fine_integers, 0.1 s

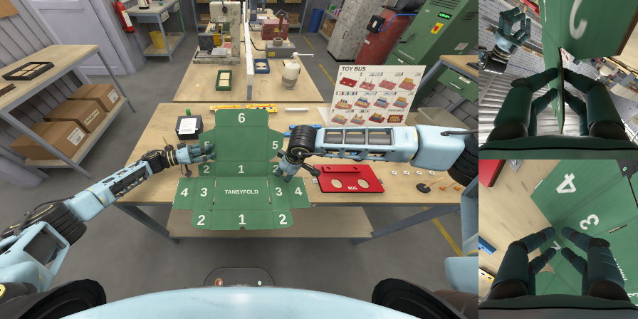R 472 -183 925, 21 -7 -98, -78 60 -21, 8, tips 19 -12 131, 19 13 131, -19 12 131, -19 -12 131. L 557 110 964, 30 -95 -1, 83 26 -49, 0, tips 18 7 130, 19 -6 130, -19 -7 130, -19 7 130. Base. Head 0 52. Camera 129 0 1442, 62 0 -79, 0 -100 0
47249,-18296,92512,-13254,26643,-2384,835,1858,-1200,13093,1857,1255,13147,-1857,1250,13084,-1857,-1160,13118,55665,10983,96353,6486,16370,-13570,0,1849,740,12961,1857,-623,13018,-1857,-653,13030,-1857,659,13036,0,0,0,-21,9017

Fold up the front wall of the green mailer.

45168,-14531,92261,-8262,29305,-1409,827,1858,-1162,13116,1857,1286,13109,-1857,1283,13176,-1857,-1191,13129,55669,10988,96327,6509,16392,-13544,0,1850,-348,12463,1857,1705,11556,-1857,1779,11511,-1857,-1640,11638,-20,-14,2,-32,9018
